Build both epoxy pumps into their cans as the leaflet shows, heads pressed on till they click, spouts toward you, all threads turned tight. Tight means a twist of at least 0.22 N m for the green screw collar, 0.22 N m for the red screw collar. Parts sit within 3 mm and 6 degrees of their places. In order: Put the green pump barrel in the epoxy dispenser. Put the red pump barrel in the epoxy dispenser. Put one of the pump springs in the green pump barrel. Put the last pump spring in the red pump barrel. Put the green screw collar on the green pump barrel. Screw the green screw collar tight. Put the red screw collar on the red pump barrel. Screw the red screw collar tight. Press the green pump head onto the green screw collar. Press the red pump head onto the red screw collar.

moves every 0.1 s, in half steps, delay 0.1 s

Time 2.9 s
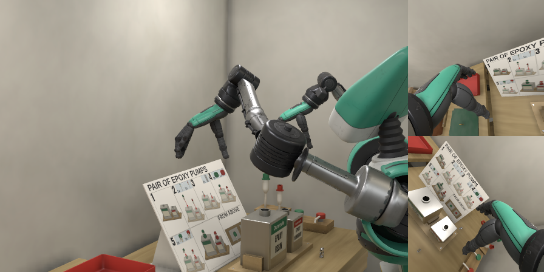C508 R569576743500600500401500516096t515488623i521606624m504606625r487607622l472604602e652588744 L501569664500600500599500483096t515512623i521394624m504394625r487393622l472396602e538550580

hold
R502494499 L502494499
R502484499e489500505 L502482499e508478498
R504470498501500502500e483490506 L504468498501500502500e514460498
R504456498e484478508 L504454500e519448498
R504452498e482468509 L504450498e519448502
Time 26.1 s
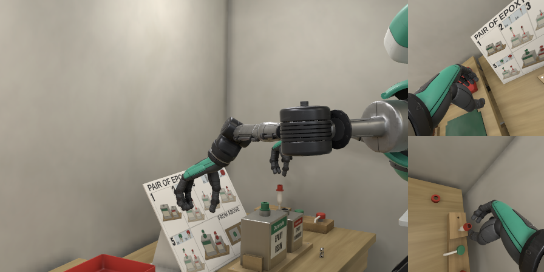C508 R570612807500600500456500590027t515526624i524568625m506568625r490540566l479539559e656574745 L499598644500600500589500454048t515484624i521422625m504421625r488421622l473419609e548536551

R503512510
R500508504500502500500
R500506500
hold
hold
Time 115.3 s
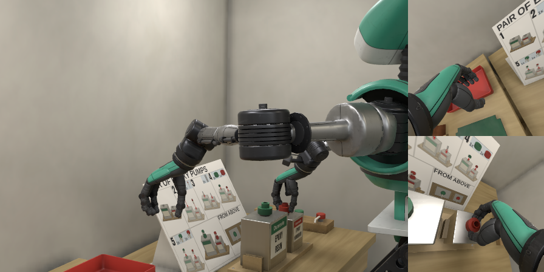C508 R565623733501600499446501584031t515524624i523570625m506569625r490543556l478542551e660558740 L478598632500600500589500454048t515484624i521422625m504421625r488421622l473419609e527537540

R495496498503608501500t500501500i500501500m500501500
R495496498503584501500t500499500
R495496498502542499500t501499500i500502500m500502500
Rt502499500i500502500m500501500
Rt501498500i500503500m500501500
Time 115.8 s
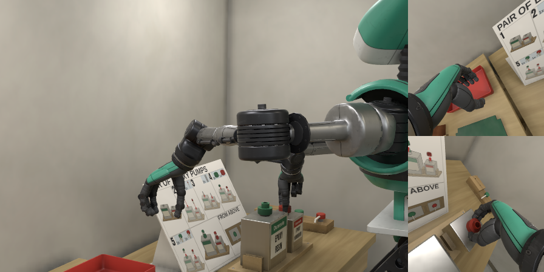C508 R564623733500600500511500599036t514522624i523572625m506573626r490543556l478542551e642572736 L478598632500600500589500454048t515484624i521422625m504421625r488421622l473419609e527537540

Ri500502500m500501499
R500498500500476500500e518482509
R500500500500434500500
R502500499500402500500t500499500r500499501l500500501
R504500498498390501500r500498504l500498504
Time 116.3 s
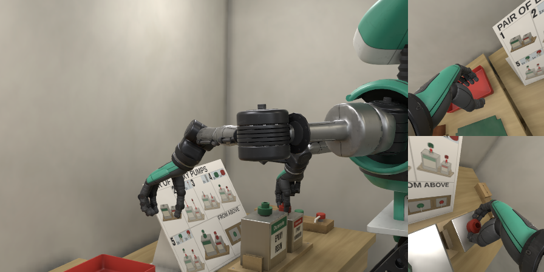C508 R563622733501600500480500598039t515520624i523574625m506574625r490543556l478542551e647569738 L478598632501600500589500454048t515484624i521422625m504421625r488421622l473419609e527537540

R504500498498388501500r500499503l500499503
R502500499498390501500m500501501r500499507l501498505
R502498499498396501500r500499505l501499504
R500498500498408501500r500500504l500500503
R501498502498418501500r500500502l500500502
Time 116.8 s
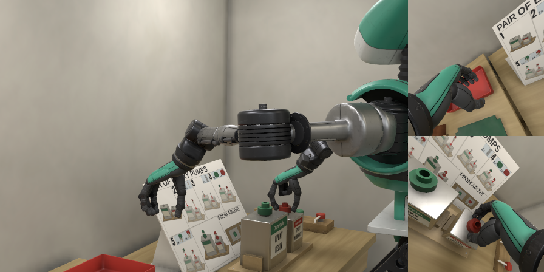C508 R564623733501600500407501538040t515519624i523574625m506575625r490541563l478539557e666552740 L478598632500600500589500454048t515484624i521422625m504421625r488421622l473419609e527537540

R501498502498424501500r500500502
R501500502498426501500l501500501
R499500503498426501500l501500501
R498500501498422501500r500499501
R498498501498416501500
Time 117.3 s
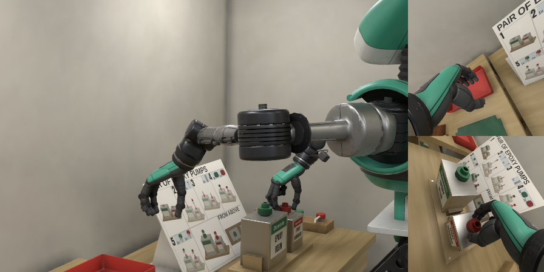C508 R564623733501600500405501469040t515519624i523574625m506575626r490541565l479540559e667550740 L478598632500600500589500454048t515484624i521422625m504421625r488421622l473419609e527537540

R497498499498410501500e446528508
R499500498498400501500
R500498500500392500500
R500500500500390500500
R500500500499390498500
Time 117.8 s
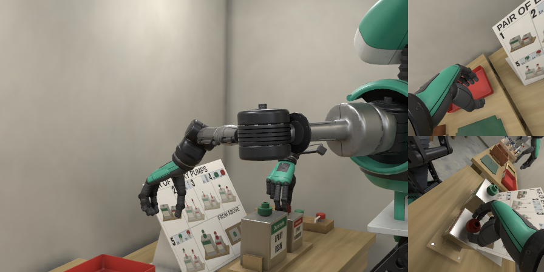C508 R564622733499600500465500406040t515519624i523574625m506575626r490540566l479539559e652558741 L478598632500600500589500454048t515484624i521422625m504421625r488421622l473419609e527537540

R500500500501390497500e400512490
R500498500501388497500t500504500i500496500m500496500
R500498500501388497500t500505500i500495500m500494500
R500500500501408497500i500495500e437488488
R500502500502464499500t500499500i500495500m500494500
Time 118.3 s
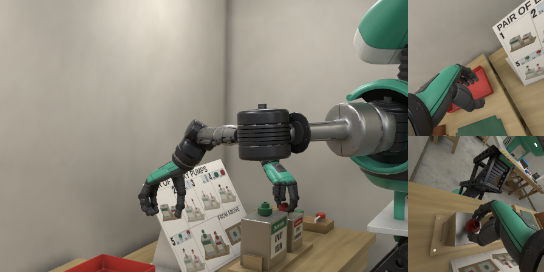C508 R564622733500600499560499420035t515521625i523571626m506571626r490540566l479539559e627562738 L478598632500600500589500454048t515484624i521422625m504421625r488421622l473419609e527536540

R503504501502522499500t500502500i500498500m500499500e514488506
R503504501503568501500t500510498i500494498m500495498r500500499l500500499
R501504502503596501500t502520496i499492498m500493497r500500497l500500497
R501504502500606500500t503523494i499490497m500490496l501500497
R503502501500608500500r500500497
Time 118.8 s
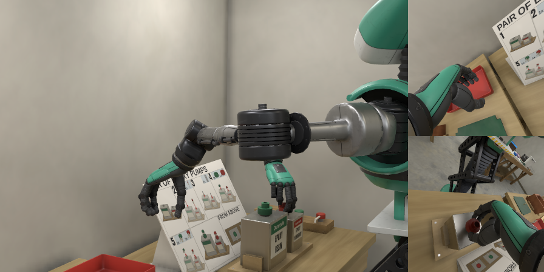C508 R564623733500600500522500403031t514523624i524569625m506569625r490540564l478540557e632560740 L478598632500600500589500454048t515484624i521422625m504421625r488421622l473419609e527537540

R503502501500608500500t504523494i498489498m499489497r500500497l501501498
R502502499501608502500l500500498
R504502498501608502500t505522494r500500497l500500498
R504502498501606502500i499489497m500490496r500501497l500500498
R502502499501596502500
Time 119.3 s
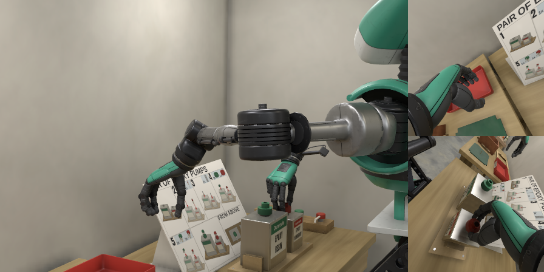C508 R564623733500600500432501427031t514523624i523569626m506568625r490540560l479540554e656556742 L478598632500600500589500454048t515484624i521422625m504421625r488421622l473419609e527536540

R504502498500588500500r500501497l500501498
R503500496500582500500
R503500496501576502500
R502500495501572502500r500501499l500501499
R501500493500574500500
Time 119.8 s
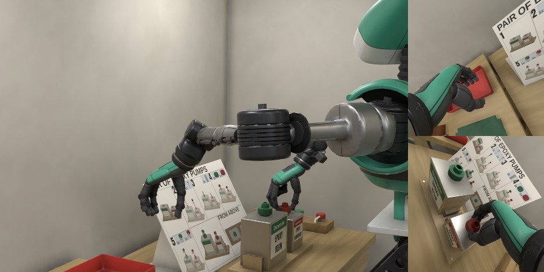C508 R564623734501600500400501494031t515523624i524569625m506568625r490541557l478541552e668549740 L478598632500600500589500454048t515484624i521422625m504421625r488421622l473419609e527537540

R499500494500578500500
R499498494501584502500t505522494r500501499
R499498494502592504500
R497498495501602502500
R496498495501606502500e425562501
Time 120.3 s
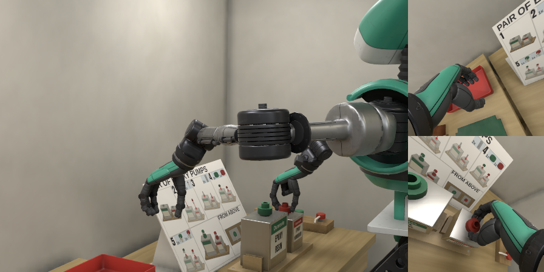C508 R564623734500600500424500565031t515523624i524569625m506569625r490542556l478542551e665553740 L478598632500600500589500454048t515484624i521422625m504421625r488421622l473419609e527536540

R496498495503608501500t504517496i499491498m500492498
R496496495503608501500t501506499i500497499m500497499
R496496497503594501500t500499500i500501500m500501500
R496498497502520499500i500501500m500501500
R496498497500444500500t501498500i500502500m500501500e544464512
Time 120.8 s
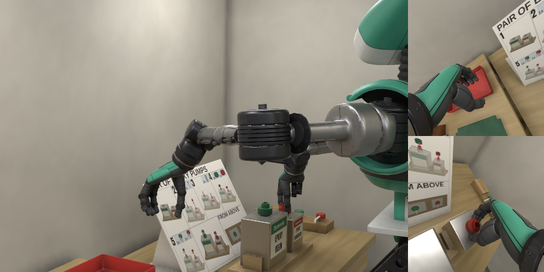C508 R564623733500600500501500600034t513522624i524571625m506571626r490542556l478542551e645569738 L478598632500600500589500454048t515484624i521422625m504421625r488421622l473419609e527537540

R499498498500404500500t501498500i500502500m500501500
R502498499498396501500t501497500i500503500m500502499
R502500499498394501500t500498500m500502499
R501498497498396501500m500502500r500500501l500500501
R501498497498404501500r500500503l501498503
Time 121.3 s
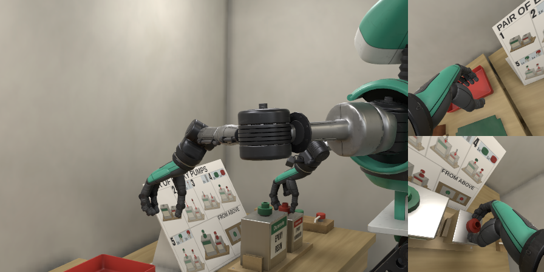C508 R564623733501600500424501565040t515519624i524574625m506573625r490542556l478542551e661556740 L478598632500600500589500454048t515484624i521422625m504421625r488421622l473419609e527536540

R500500500498412501500m500501500r500499504l500499503
R501500502498418501500t500501500r500498507l501498505
R501498502496424502500r500500504
R499498503497428504500r500500504l500500503
R499498503498426501500r500500502l500500502
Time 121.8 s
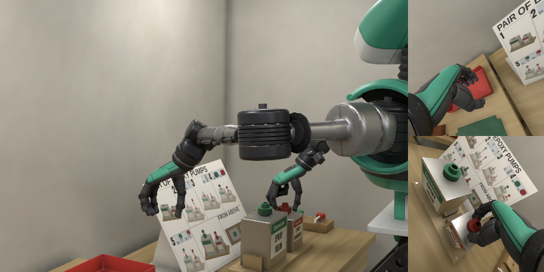C508 R564623733501600500400501493040t515519624i524574625m506574625r490541563l479539557e668549740 L478598632500600500589500454048t515484624i521422625m504421625r488421622l473419609e527536540

R498498501500422500500l500500502
R497498499498418501500r500500502
R499500498498410501500r500500502
R500500500498400501500e430532507
R500500500500396500500
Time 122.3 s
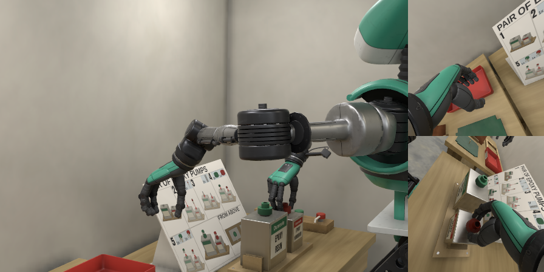C508 R564623733500600500433500426040t515519624i524574625m506574625r490541566l478539559e660554741 L478598632500600500589500454048t515484624i521422625m504421625r488421622l473419609e527536540

R499498498499394498500
R499500498499394498500
R500500500501396497500t500503500i499497500m500498500
R501500502502396499500t500505500i499495500m500495500e408506489
R501498502502402499500t501500500i500495500
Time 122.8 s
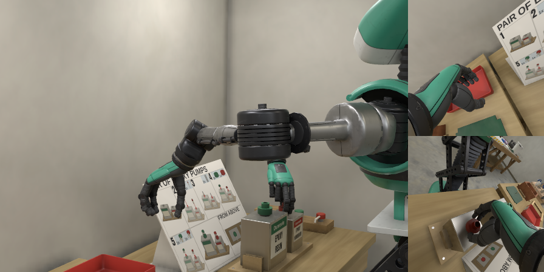C508 R564623733499600499522500402038t515520624i524573625m506573625r490541566l478539559e637562740 L478598632500600500589500454048t515484624i521422625m504421625r488421622l473419609e527536540

R500498500501438497500t500499500i500495500m500495500
R500500500503476496500t499504500i500498500m500499500
Rt500514498i499495499m500496499r500500498l501500499
Rt501518496i499493498m500495498r500500497l501500497
Rt501515497i499492498m500494498
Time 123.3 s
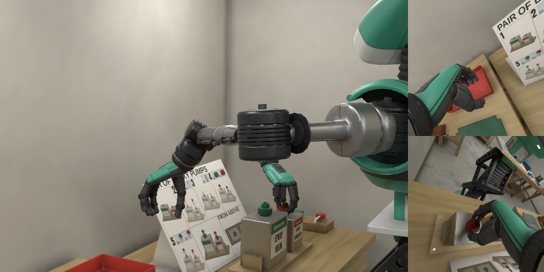C508 R564623733500600500556500417033t515522625i524570626m506570625r490541565l479539559e626561738 L478598632500600500589500454048t515484624i521422625m504421625r488421622l473419609e527537540

Rt502516496i499490497m500492497r500500497
R502500499500508500500t502519495i499488497m500490497r499500497l500500498
R503502501501524502500t502517496i499489497m500491497l500500498
R503502501501548502500t502516496i499491498m500493498r500500497l500501498
R503502501500572500500t503517496i499490498m499492498l500501498e553496512
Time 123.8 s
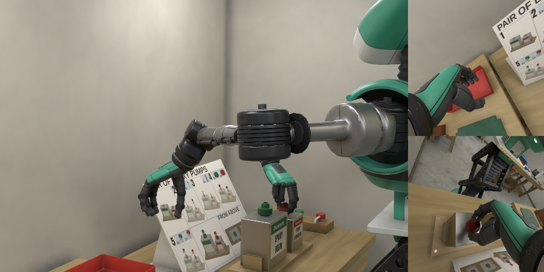C508 R564623733500600500546500411031t514523624i524569625m507569625r490540561l479540555e628562738 L478598632500600500589500454048t515484624i521422625m504421625r488421622l473419609e527537540

R503504501500588500500t503520495m499491497r500501497l500501498
R502502499501594502500t504522494i498489497m499490497l500501498
R502502499501594502500t504523494i498488497r500501498l500501498
R502502499500594500500r500501498
R502502499500594500500
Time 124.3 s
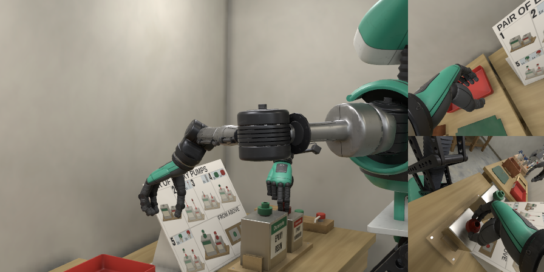C508 R564623733500600501468501405031t514523624i524569625m506568625r490542557l478541552e646560741 L478598632500600500589500454048t515484624i521422625m504421625r488421622l473419609e527537540

R502502499501594502500e577460498
R502502499501592502500
R502502499501590502500
R502502499501582502500
R501500497499572503500
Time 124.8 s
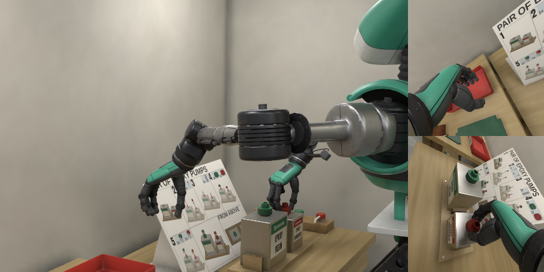C508 R564623733501600501408501460031t514523624i524569625m506568625r490542556l478542551e664551741 L478598632500600500589500454048t515484624i521422625m504421625r488421622l473419609e527537540

R501500497499564503500
R501500497501560502500t505523494r499501499
R501500497500560500500
R500500496500560500500
R500500496501560502500
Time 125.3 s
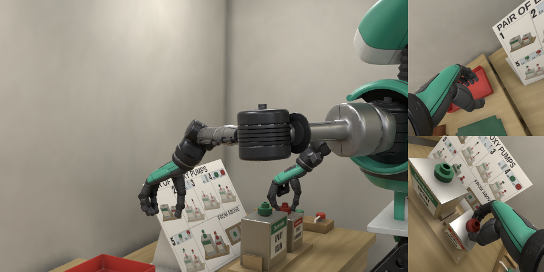C508 R564623733500600500401500517031t514523624i524569625m506569625r490543556l478542551e668549740 L478598632500600500589500454048t515484624i521422625m504421625r488421622l473419609e527537540

R498500496501562502500
R499500498502562499500
R499500498502562499500t510523494m500489496
R500500500500490500500
hold
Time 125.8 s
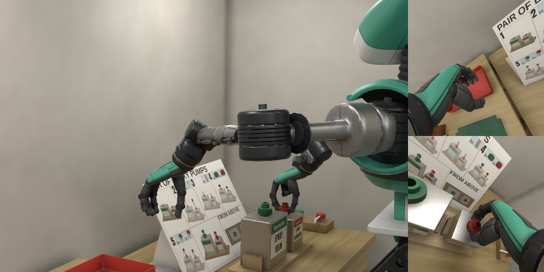C508 R564623733500600500421500562030t510523624i524567625m506571625r489543556l478542551e664554740 L478598632500600500589500454048t515484624i521422625m504421625r488421622l473419609e527537540

hold
hold
hold
R500500500500512500500
R500500500500522500500
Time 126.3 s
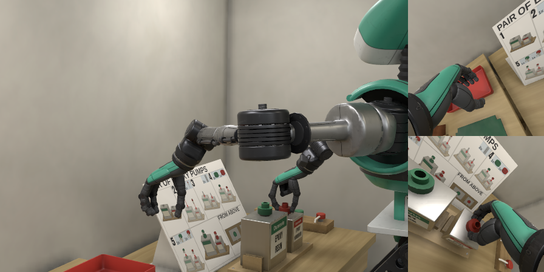C508 R564623733500600500413500549031t516523625i524568625m506569625r489543556l478542551e666552740 L478598632500600500589500454048t515484624i521422625m504421625r488421622l473419609e527537540

R500500500500526500500
R500500500500526500500
Rt509523494m499487496
R501498502500508500500
Rt512523493
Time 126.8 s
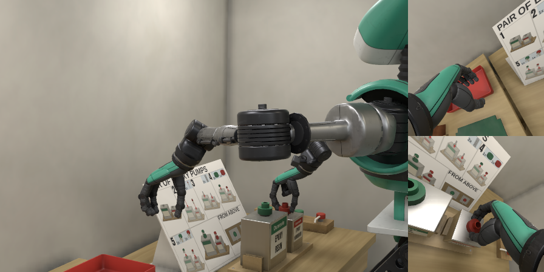C508 R564623733500600500423500564030t512523624i525567625m506570625r489543556l478542551e664555740 L478598632500600500589500454048t515484624i521422625m504421625r488421622l473419609e527537540

hold
Rt510518496i498492498m500490497
R501500502500506500500t503506499i499497499m500497499
R500500500500508500500t499500500i500501500m500501500
R500500500500504500500t499499500
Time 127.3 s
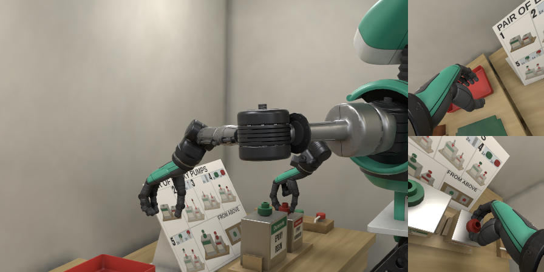C508 R564623733500600500425500566032t512522624i525568625m506570625r489543556l478542551e664555740 L478598632500600500589500454048t515484624i521422625m504421625r488421622l473419609e527537540

R500498500500496500500t500499500i500502500m500502500
R500486500t501498500i500502500m500502500
R500472500t502495500i500507500m500506500r500499501l500499501
R500458500t503494500i499507500m500505500r500499502l500499504
R502450504t503496500r500498506l500499503
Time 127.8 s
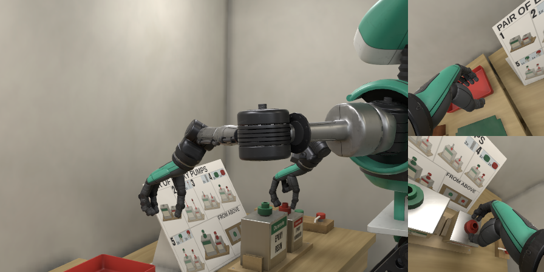C508 R564619733500600499424500565041t512518624i525573625m506575626r490542556l478541552e664554740 L478598632500600500589500454048t515484624i521422625m504421625r488421622l473419609e527537540

R509460522500502500500t502499500r500499504l501499506
R516480543500504500500t501504500i499497500m500496500r500499508l501499506
R526496572500506500500t501507499m500497499r500500505l501499504
R533508593500508500500t500503500i500498500m500498500l501499502
R537516600500508500500t500505499i500498499m500497499
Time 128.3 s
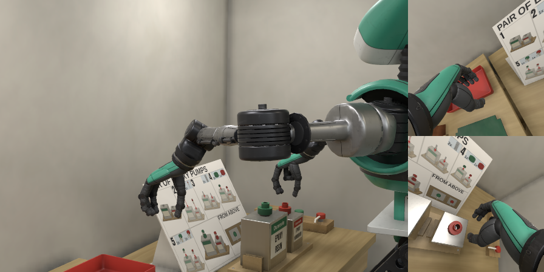C508 R568613745500600500426500567039t515520624i524574625m506574625r490540565l478539559e669548740 L478598632500600500589500454048t515484624i521422625m504421625r488421622l473419609e527537540

R538522602500508500500t501512498i500494499m500494499r500500498l500500498
R538526602500508500500t500502500i500498500m500499500r500500501l500501500
R538528602502508499500t500496501i500501501l500500501
R537530600502508499500
R536534598500508500500
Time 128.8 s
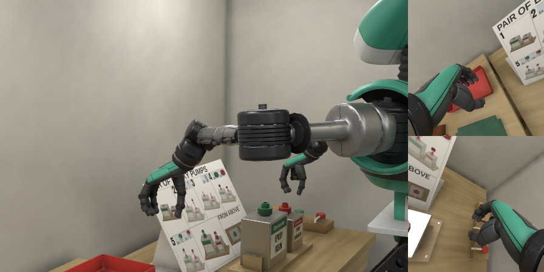C508 R577620772500600500431500573034t515523624i524572625m506572625r490540566l478539560e673544739 L478598632500600500589500454048t515484624i521422625m504421625r488421622l473419609e527537540

R535538596500508500500m500501500
R535542592502508499500
R530542576503508501500
R521540558503506501500
R514532538502504499500
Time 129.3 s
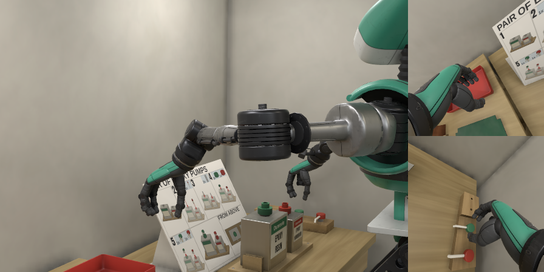C508 R585630796500600500437500577038t515520624i524573626m506573625r490540566l478539560e670548740 L478598632500600500589500454048t515484624i521422625m504421625r488421622l473419609e527537540

R508522521
R502514508500502500500
R502510504
hold
R500502500
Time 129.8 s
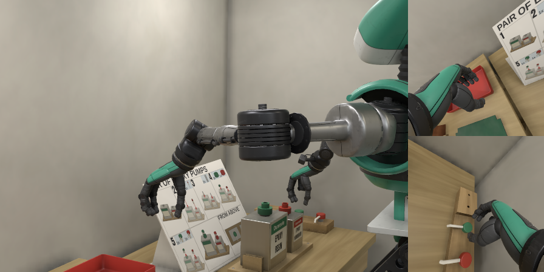C508 R586635800500600500438500578038t515520624i524573626m506573625r490540566l478539560e667552740 L478598632500600500589500454048t515484624i521422625m504421625r488421622l473419609e527537540

hold
R500500500
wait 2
R500508500e495496503
R500520500
R500528500501500502500
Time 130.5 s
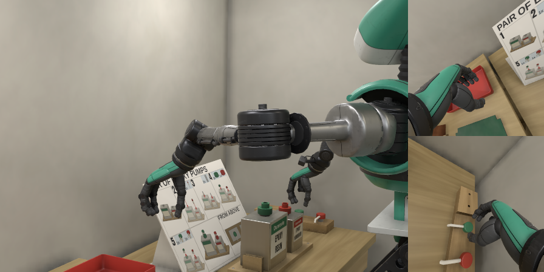C508 R586637800500600500438500578038t515520624i524573626m506573625r490540566l478539560e667552740 L478598632500600500589500454048t515484624i521422625m504421625r488421622l473419609e527537540

R500536500t500503500i500496500m500498500
R501532502t500505500i500494500m500495500
R500526500t500505500i500494500
Rt500505500i500494500m500495500
R499504498t500504500i500494500m500495500
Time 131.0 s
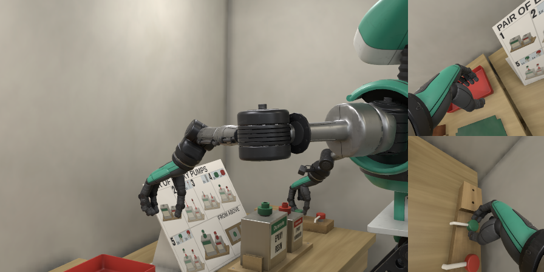C508 R586645801500600500438500578029t515525624i524567626m506569625r490540566l478539560e664556740 L478598632500600500589500454048t515484624i521422625m504421625r488421622l473419609e527537540

Rt500499500i500499500m500495500
Rm500495500
Rt501507499i499495499m500498500
Rt502519495i499489497m500495497r500500497l501500498
Rt502526492i498486496m500492496
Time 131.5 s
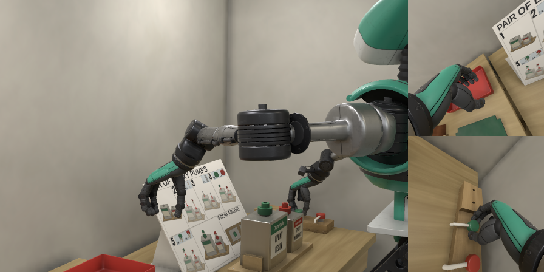C508 R586645801500600500438500578025t515525625i524565626m506565626r490540566l478539560e664556740 L478598632500600500589500454048t515484624i521422625m504421625r488421622l473419609e527537540

Rm500491496r500500497l501501497
R500496500t502523493r500500497l501500497
R500486500i498486496m500490496r500500497l501500497
R500472500t503524493r500500497l500500498
R499454498500496500500t503524492r500500497l500500498
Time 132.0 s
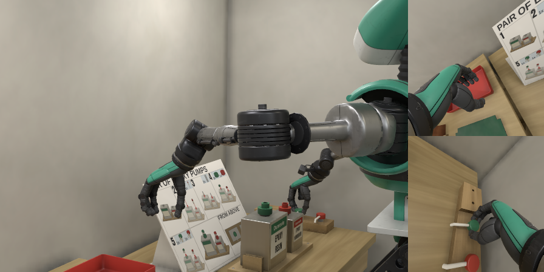C508 R586643800500600500438500578023t515527624i524564626m506565625r490540561l479539556e664555740 L478598632500600500589500454048t515484624i521422625m504421625r488421622l473419609e527537540

R500440496500490500500
R493434481500482500500m499490496r500501497l500501498
R484434466500474500500
R475438448500468500500t503525492i497485495m499489496r500501498l500501498
R470442432500464500500t504528490i497483494m499488495r500501498l500501498
